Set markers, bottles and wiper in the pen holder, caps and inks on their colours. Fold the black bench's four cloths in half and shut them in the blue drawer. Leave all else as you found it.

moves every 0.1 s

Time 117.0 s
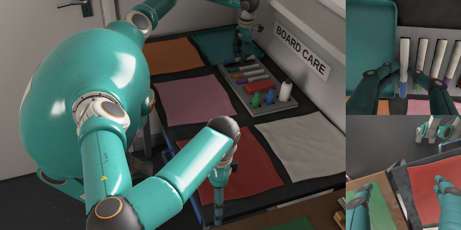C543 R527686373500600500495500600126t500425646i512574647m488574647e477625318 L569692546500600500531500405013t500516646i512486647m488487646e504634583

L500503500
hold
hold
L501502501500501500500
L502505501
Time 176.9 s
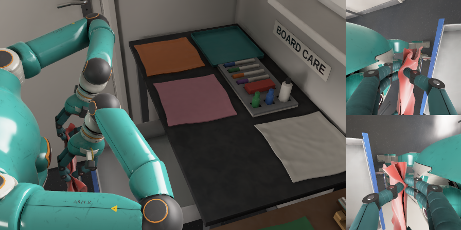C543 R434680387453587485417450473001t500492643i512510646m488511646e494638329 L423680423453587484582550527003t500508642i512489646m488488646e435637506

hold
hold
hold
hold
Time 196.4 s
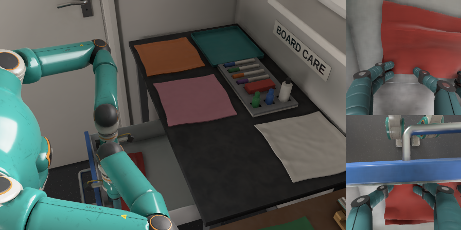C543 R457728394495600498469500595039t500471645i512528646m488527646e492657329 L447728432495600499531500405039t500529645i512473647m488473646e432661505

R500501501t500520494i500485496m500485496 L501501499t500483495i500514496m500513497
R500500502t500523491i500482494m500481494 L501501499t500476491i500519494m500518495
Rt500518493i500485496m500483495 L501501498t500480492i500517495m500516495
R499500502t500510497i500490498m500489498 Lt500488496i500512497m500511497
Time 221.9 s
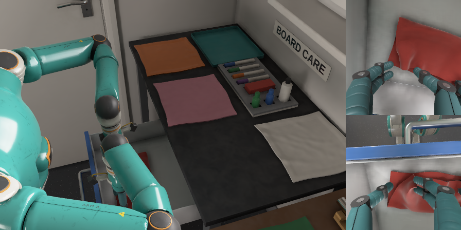C543 R462719394497600499469500595042t500470646i512529646m488529647e493650327 L453719434501600501546500411042t500530646i512471647m488471647e433657505

R510483504501486499500 L506483502500490500500
R511483504500484499500 L508483502500489501500
R511483504500483499500 L508483503500489501500e502486501
R511483504501483499500 L508482503499488500500
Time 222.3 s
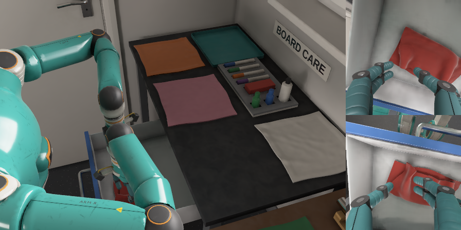C543 R467711396499600499446500584042t500470646i512529646m488529647e494644327 L456711435501600501560500420042t500530646i512471647m488471647e434652506

R510483504501484499500 L508483502499488500500
R510484504500485499500 L507484502500490501500
R509486504500486499500 L506486503500491500500
R507490502500490499500 L505489502500492500500
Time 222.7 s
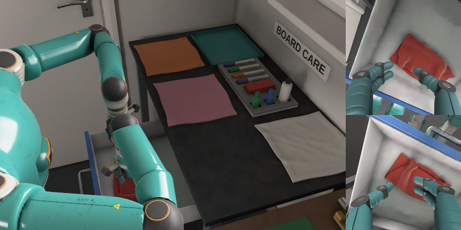C543 R471705397500600500429500570042t500470646i512529646m488529647e494640327 L459705436500600500572500430042t500530646i512471647m488471647e434648507

R505493501500493500500 L504493501500495500500
R502496501 L502496500500498500500
hold
hold
hold
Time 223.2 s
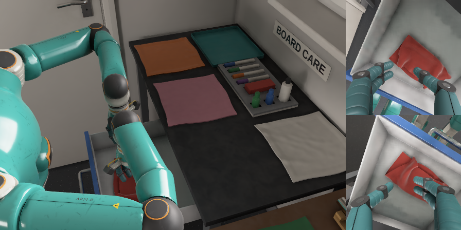C543 R472703398500600500426500567042t500470646i512529646m488529647e494639327 L460703436500600500574500433042t500530646i512471647m488471647e434646507

R501501500501495500500 L501501500500496501500
R502501500501491500500t500499500i500501500m500501500 L503501500500491501500t500501500i500499500m500499500
R503501501500488501500 L504501500501487501500
R504501501500485502500 L505502501501485502500
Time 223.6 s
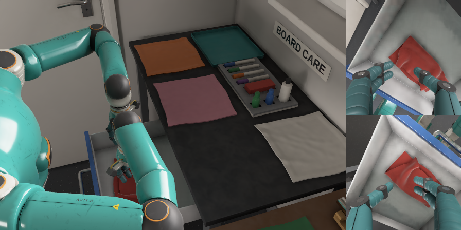C543 R473704398499600500418499558043t500469646i512530646m488530647e494639327 L461703436499600500582501442043t500531646i512471647m488470647e434647506

R504502501501483502500t500499500e499498500 L506502501500484502500t500501500i500499500
R504502501501483502500t500499500i500501500m500501500 L506501500500483502500t500501500i500499500m500499500
R504501501500484502500 L506501500501483502500
R503502501500484502500t500499500i500502500m500501500 L505502500501484502500t500501500i500499500m500498500
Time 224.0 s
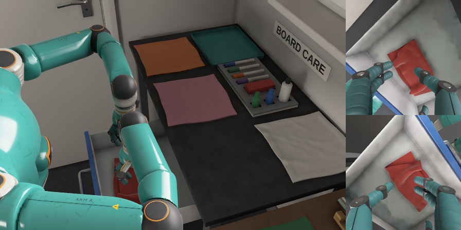C543 R474704398495600500407496535045t500469646i512530646m488531647e494639326 L463704437496600500594504465045t500531646i512470647m488470647e435647505

R503501502501483501500t500499500i500501500 L505502500500484501500t500501500i500499500
R504501501501484501500t500498500i500501500m500501500 L505502501500484501500t500502500i500498500
R504502501500484502500t500499500i500501500 L505501501501484502500
R503502501500484502500t500499500m500502500 L505501501501483502500m500499500
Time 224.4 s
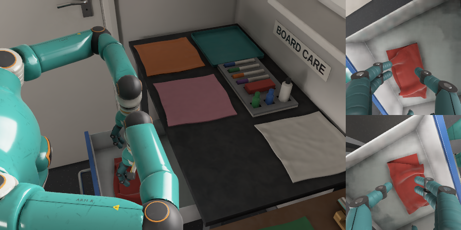C543 R476705399493600499401493510047t500467646i512531646m488531647e494640327 L465705437493600499599507489048t500533646i512468647m488468647e436648504

R503502501501484502500t500499500i500501500 L505502501500483502500
R503502501501483502500i500501500 L505503500500484502500t500501500i500499500m500499500
R503503501500483501500t500499500i500501500 L505503500501484501500
R503504501500485501500 L504503500501485501500
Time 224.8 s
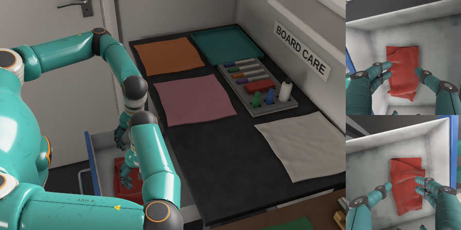C543 R477706399491600497402490485049t500466646i512532646m488533647e494641327 L467706437491600498598509515049t500534645i512468647m488468647e436649504

R504507502501491501500 L505507501500490501500
R505510502500496500500 L506511501
R505513502500499500500 L506513501500499500500
R504514502 L505514502
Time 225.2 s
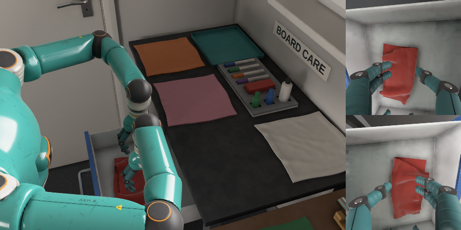C543 R479710400490599497404490476049t500466646i512532646m488533647e494644329 L470710437490599497597510524050t500534645i512467647m488468647e436652503

R504515501 L504515502
R503515501e500505502 L504515501
R503513501 L504513501
R503511501 L504511501
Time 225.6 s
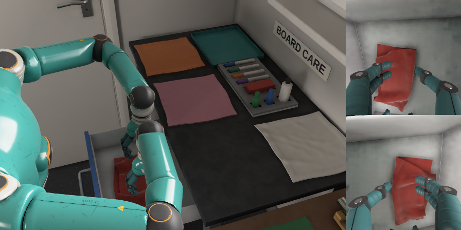C543 R481716401490599497403490476049t500466646i512532646m488533647e494647329 L472716438490599497597510524050t500534645i512467647m488468647e436655502

R502509501 L503509501
R502506501 L502507500
R501503500
R500501500
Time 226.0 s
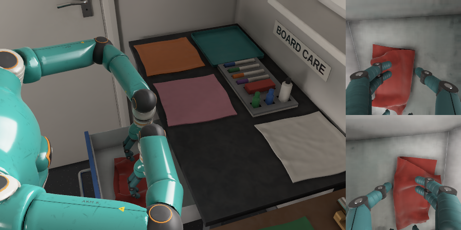C543 R482719401490599497403490476049t500466646i512532646m488533647e493648330 L473719438490599497597510524050t500534645i512467647m488468647e436657502

hold
hold
R500503499500501501500 L500503501
R501505497500502501500 L500506501500500501500
R501508495499503501500 L500508500499500502500
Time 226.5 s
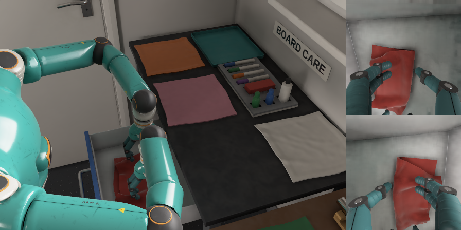C543 R482721400489599497403489478049t500466646i512532646m488533647e493649329 L473721439490599497597511524050t500534645i512467647m488468647e436657502

R501509494499503501500 L501509499
R501510495499503502500 L501510500500500502500
R501510495499503502500 L500510500
R500508497 L500508500
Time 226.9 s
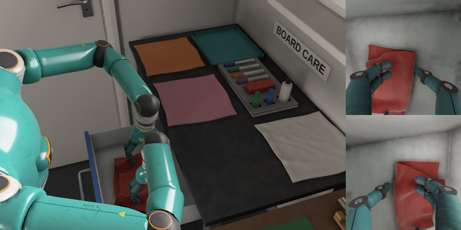C543 R482725398487599496403486482049t500466646i512533646m488533647e493651328 L473725438487599496596514524050t500534645i512467647m488468647e436660501

R500506499500501500500 L500505500499500500500
R500505500 L500504500
R500505500 L500505501500500500500
R500504500 L500505500
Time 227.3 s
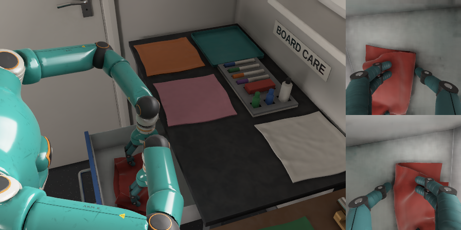C543 R482727397487599496402486483049t500466646i512533646m488533647e493653327 L473727439487599496596514524050t500534645i512467647m488468647e436661501

R500504500 L500504500
R500503500 L500503500
R500502500 L500502500
hold
Rt500499500
hold
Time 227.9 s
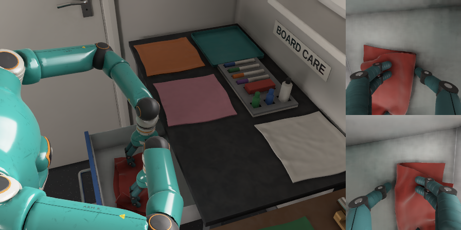C543 R482728397487599496402486483049t500467645i512533646m488533647e493653328 L473728439487599496596513524049t500533645i512467647m488467647e436662501

Lt500501500
Rt500500501 Lt500500501i500501500m500501500
Rt500504500i500497500m500497500 Lt500496499i500504499m500504499
R499501500t500509498i500493499m500493499 L499501500500500501500t500490498i500508498m500508498
R499502500499500502500t500517496i500487498m500487498 L499502500499500502500t500482495i500513497m500514497
R499501500t500517495i500486497m500486497 L499501500t500478493i500517496m500518496
R499500500500499501500t500517495i500485497m500485496 L499499499500500501500t500483495i500514497
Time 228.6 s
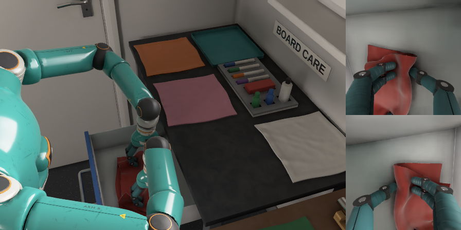C543 R482729397485599495403485483024t500481642i512522645m488522645e493654328 L473729438486599495596515524021t500517641i512479644m488480644e436662501

R500500500500499501500t500509498i500491498m500490498 L499499499500500501500t500492499i500509499m500509499
R500500500t500502501i500496500m500496500 Lt500500503i500503501m500503501
R499500500500500501500t500497503i500500502m500500502 L500501500500500501500t500504504i500500502m500500502
Rt500495503i500503502m500503502 Lt500506503i500497502m500497502
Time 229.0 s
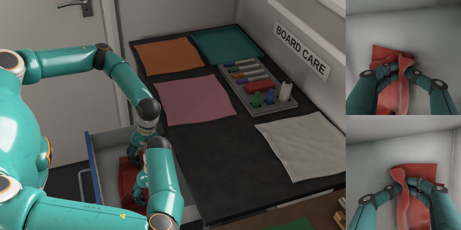C543 R481729397484599495403483482010t500488641i512515644m488514644e493654328 L472729438484599495596517524008t500512642i512486644m488487644e436662500

R500501500499500501500t500493503i500505502m500505502 L499500500499500501500t500508503i500495502m500494502
Rt500491503i500506502m500506502 L499500500499500501500t500509503i500493502m500492502
R499500500500500501500t500495502i500503501m500504501 L500501500500500501500t500505502i500496502m500495502
R499500499500500501500i500501501m500502501 L500500500500500502500i500497501
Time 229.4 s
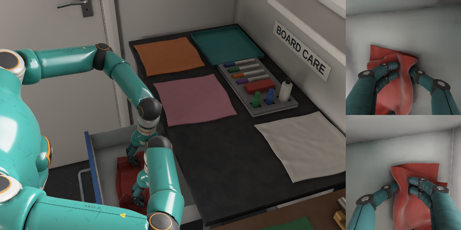C543 R481729397483598494403482483023t500480645i512520646m488519646e493654328 L472729438483598494595518524022t500520645i512481646m488481646e436662500

R500501499500500501500t500502501i500498501m500499501 L499500500t500499501i500501501m500502501
R500501500500500501500t500507498i500494499m500495499 Lt500494498i500505498m500505498
R499501500499500501500t500516494i500487496m500487496 L499501499500500501500t500486495i500511497m500511496
R499501500499499501500t500523490i500481493m500481493 Lt500479490i500517493m500517493
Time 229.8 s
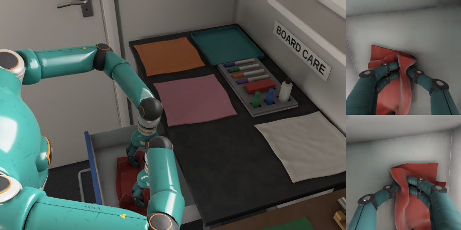C543 R481729397481598494404480483012t500486643i512515646m488515645e493654328 L472729438481598494595520524013t500515644i512484645m488485645e436662500

R500500500500499501500 L499500500499500501500t500482492i500515495
R500500500500500501500i500488495m500488496 Lt500487494i500513496m500512496
Rm500488496 L500500500500500501500
R499500500500500501500t500514493i500488495m500487495 Lt500487494i500512495m500512496
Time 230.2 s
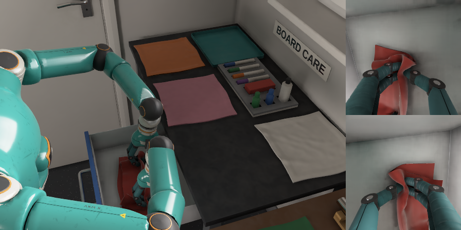C543 R481729397480598493404479482002t500491642i512510644m488511644e493655329 L471728438480598493595521523000t500508641i512490644m488491644e436662500

R499500500500500502500i500487495 L499501500500500501500t500486494i500512495
Rt500515493 L499501500499500501500m500512495
R500500500499500501500m500487495 L499501500499500501500t500485493i500513495m500513495
L499501500500500501500
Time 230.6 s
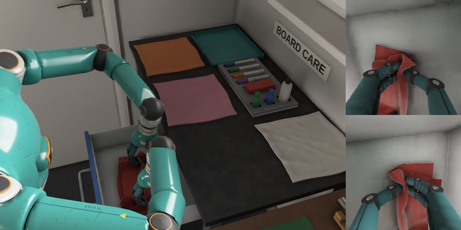C543 R481729397478597493404477482001t500492642i512510645m488511645e493655329 L471728438478597492595523523000t500507642i512490645m488491645e436663500

Ri500487494m500486494 L499501500500500501500i500514494
R499501499500500501500t500516492i500486494 Lt500485492m500514494
hold
R500500500
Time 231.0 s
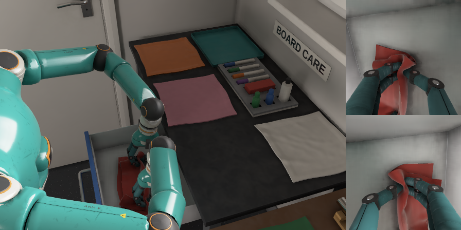C543 R480729397477597493405476482001t500492643i512510645m488511645e492655329 L471728438477597492594524523000t500507642i512490645m488491645e437663499

hold
Rm500485494
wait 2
R499497500500499500500 L498498500500500501500
R498493499 L497494500
R497490499500499501500 L496490499500500501500
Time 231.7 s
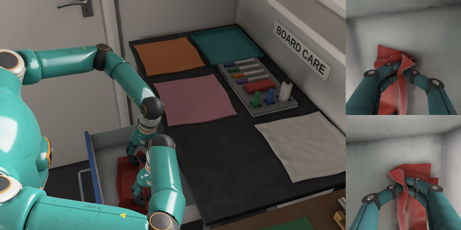C543 R480727397476597492405475481001t500492643i512509645m488510645e493654329 L470727438476597492594525523000t500507642i512491645m488491645e437662500

R496488499 L495487499i500514494e501491503
R496487499500499501500e502490500 L495486499500499501500e501490503
R496486499500499501500 L495487499t500484492
R495487499499499501500 L495487499500499501500
